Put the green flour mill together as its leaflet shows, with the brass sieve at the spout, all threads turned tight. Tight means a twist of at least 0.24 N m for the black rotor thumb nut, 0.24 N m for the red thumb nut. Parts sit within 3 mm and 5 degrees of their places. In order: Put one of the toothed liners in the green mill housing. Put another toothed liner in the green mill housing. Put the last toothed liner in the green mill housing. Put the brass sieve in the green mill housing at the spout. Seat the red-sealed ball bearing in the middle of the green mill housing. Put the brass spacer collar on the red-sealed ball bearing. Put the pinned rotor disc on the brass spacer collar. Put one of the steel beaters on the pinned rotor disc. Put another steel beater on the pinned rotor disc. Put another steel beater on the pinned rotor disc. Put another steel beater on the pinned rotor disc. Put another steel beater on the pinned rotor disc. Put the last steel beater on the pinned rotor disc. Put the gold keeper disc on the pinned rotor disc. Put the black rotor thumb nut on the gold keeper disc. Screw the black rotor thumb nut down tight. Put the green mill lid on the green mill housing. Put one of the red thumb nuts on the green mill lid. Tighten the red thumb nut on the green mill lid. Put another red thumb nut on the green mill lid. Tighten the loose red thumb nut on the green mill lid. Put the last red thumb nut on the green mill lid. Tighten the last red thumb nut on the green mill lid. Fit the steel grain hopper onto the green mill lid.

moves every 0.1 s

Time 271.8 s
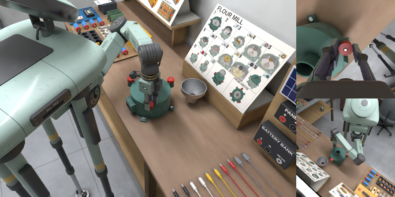C546 R500682422500600500445500417032e469645504

R500500500500536500500
R500500500500513500500
hold
hold
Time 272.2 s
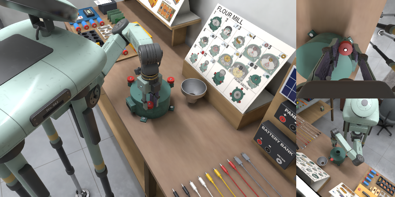C546 R499682422500600500421500438032e471647504

R500500500500500500510
hold
hold
hold
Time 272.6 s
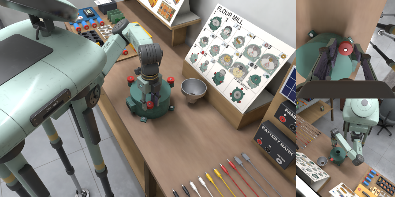C546 R500682422500600500421500439042e471648504

R500500500500496500500
R500500500500477500500
R500500500500457500500e478470500
R500500500500447500500
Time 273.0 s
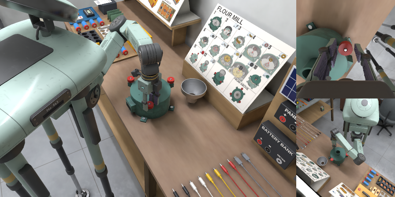C546 R500682422500600500445500417042e467641504

R500500500500443500500
R500500500500443500500e488484498
R500500500499444500500e497498500
R500500500499444500500e500503501
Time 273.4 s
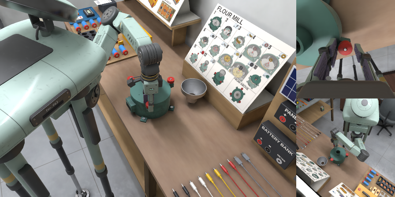C546 R499682422500600501515501401042e460633503

R500499500500445500500e502504501
R500499500500444500500e502502500
R500500500500444500500e498497499
R500501500500443500500e498498500
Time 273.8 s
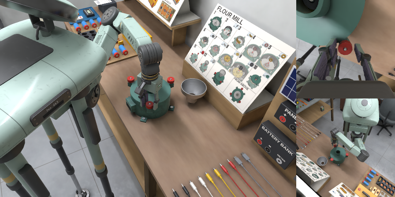C546 R500682422500600500589500454042e460633503

R500500500500445500500e500500500
R500500500500444500500e501501500
R500500500500444500500e502503501
R500500500500445500500e501502501
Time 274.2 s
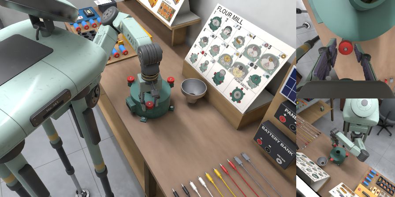C546 R499682422500600500594500534042e461633503

R500500500500445500500e501502501
R500500500500445500500e499499500
R500500500500445500500e497496499
R500500500500444500500e498498500
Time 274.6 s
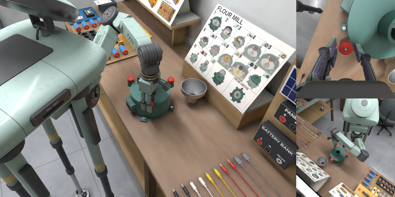C546 R500682422500600500540500592042e460632503

R500500500500443500500e501502501
R500500500500444500500e501501500
R500500500500445500500e502502500
R500500500500445500500e499499500
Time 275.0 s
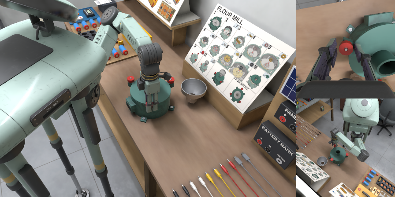C546 R499682422500600500458500591042e461633503

R500500500500445500500e500500500
R500500500500444500500e499499500
R500500500500448500460e492489497
R500500500500468500460
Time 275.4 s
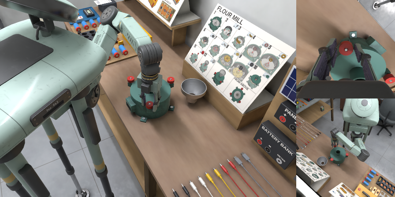C546 R500682422500600500405500532042e459631502

R500500500500488500460
R500500500500498500463
hold
hold
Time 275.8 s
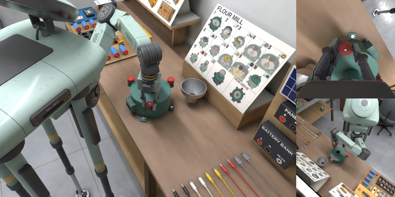C546 R499682422500600500402500521032e457629502

R501500500500505500500
R501500500500526500500
R501500500500548500500e524533507
R501500500500558500500
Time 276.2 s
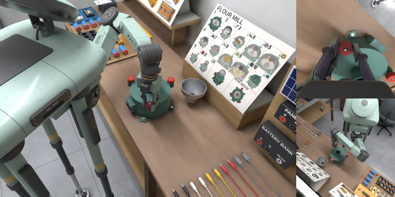C546 R499682422500600500416500555032e462636503

R501500499500560500500e520526503
R501500499500562500500e509511501
R501500499500561500500e502502500
R501500499500560500500e501501500
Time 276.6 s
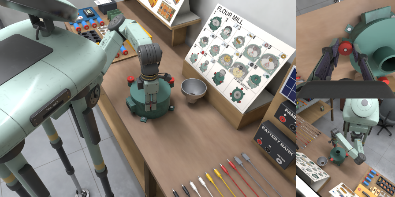C546 R499682422500600500489500599032e467642504

R501500499500561500500e501501500
R501500499500562500500e502501500
R501500498500562500500e502501500
R501500498500561500500e502500499
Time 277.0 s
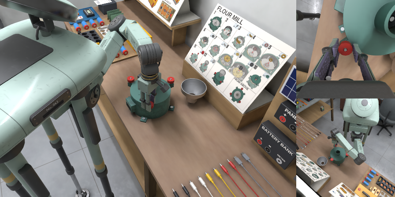C546 R499683423500600500570500571032e468643504

R500500498500562500500e500499500
R500500498500562500500e499497500
R500500498500562500500e500499500
R500500498500561500500e501501500
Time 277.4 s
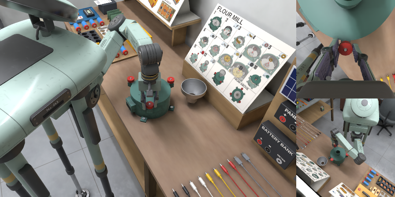C546 R500683422500600501599500488032e467642504

R500500498499561500500e501502500
R500500498499562500500e501502500
R499500499500561500500e501501500
R499500499500562500500e501501500
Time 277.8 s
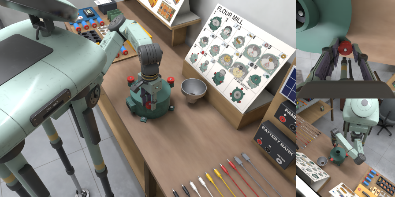C546 R500683422500600500555500416032e468643504

R500500499500563500500e500500500
R501500500500562500500e500499499
R501500499500563500500e500500500
R500500499501561500500e508508499
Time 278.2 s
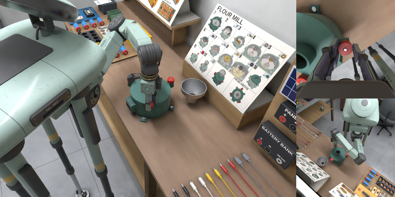C546 R499683422500600500478500402033e467643504

R500500499500558500500
R501500499500539500500e515520499
R500500500500516500500
R500500499500505500500
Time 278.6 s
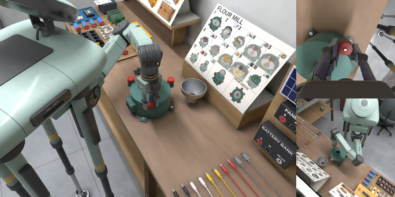C546 R499683422500600500423500437032e472649504

R501500499500503500500
hold
R501500499499502500500
hold
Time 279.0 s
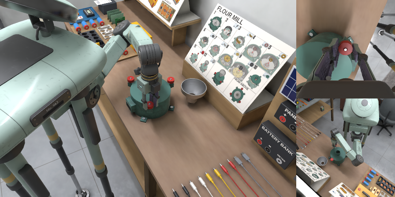C546 R499683422500600500421500438032e472649504

hold
R501500499500501500510
hold
hold
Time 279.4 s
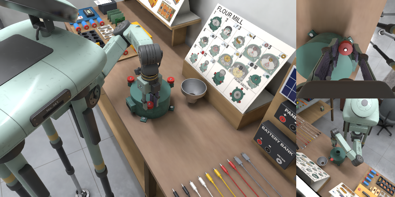C546 R500683422500600500421500439036e473649504

hold
R499498500
R499491500
R501483500500500500479
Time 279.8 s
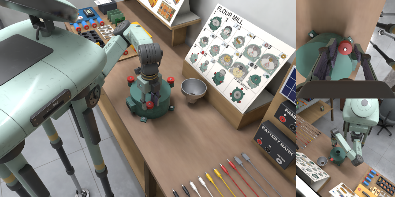C546 R499681422500600500421500439042e473649503

R505476502500499500500
R511473505500496500500
R526477511500490500500
R542484518500485500500e500489496
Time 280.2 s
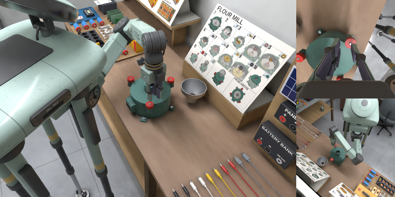C546 R505671424500600500425500434022e473644502

R553492522500482500500
R558498525500479500500
R559506525501479499500
R558513525501480499500
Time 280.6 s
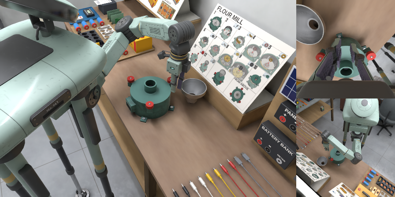C546 R529669434499600500447499415021e476642499

R548518521501483499500
R535520515501486498500
R521520509500492498500e503504500
R509518504500497499500e497499502
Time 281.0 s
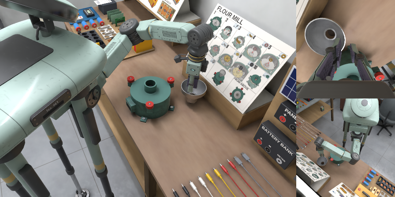C546 R545677441499600500465499406021e480644497

R503511501e496496501
Re498498500
hold
hold
